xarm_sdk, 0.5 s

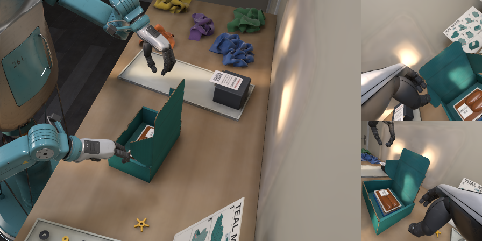R 502 -203 1020, 6 39 -92, 94 30 18, 58, tips 15 12 124, 21 84 125, 4 86 125. L 542 86 1133, 15 -13 -98, -98 11 -17, 16, tips 16 -32 124, 21 -63 125, 4 -63 125. Base. Camera 838 -804 1883, -16 68 -72, 95 30 7
right.set_servo_cartesian([501.7, -203.1, 1019.9, 168.7, -20.5, 111.8])
right.set_gripper_position(517)
right.move_thumb(15.1, 11.5, 124.3)
right.move_index(21.1, 84.0, 125.5)
right.move_middle(3.9, 85.8, 125.3)
left.set_servo_cartesian([541.9, 86.0, 1132.8, -170.3, -6.5, -97.3])
left.set_gripper_position(145)
left.move_thumb(15.6, -31.9, 123.5)
left.move_index(20.9, -63.4, 124.5)
left.move_middle(4.4, -63.1, 124.9)
base.move(0.0, 0.0, 0.0)

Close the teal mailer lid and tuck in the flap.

right.set_servo_cartesian([565.5, -210.5, 1043.7, 155.2, -37.9, 113.8])
right.set_gripper_position(393)
right.move_thumb(15.1, 17.6, 124.3)
right.move_index(21.1, 77.7, 125.5)
right.move_middle(3.9, 80.5, 125.3)
left.set_servo_cartesian([590.5, -7.1, 1172.2, -165.0, -0.2, -96.6])
left.set_gripper_position(178)
left.move_thumb(15.6, -29.2, 124.7)
left.move_index(20.7, -64.4, 125.7)
left.move_middle(4.4, -63.9, 124.9)
